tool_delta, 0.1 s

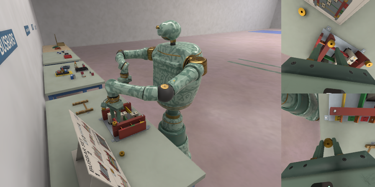R -136 526 1163, 0 100 0, -71 0 -71, 28. L -163 537 786, 0 100 0, -74 0 67, 46. Base. Camera 1532, -1 43 90, 100 2 0

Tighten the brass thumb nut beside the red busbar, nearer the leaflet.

R544522510500500488490 L506509508500501493500 B500500500
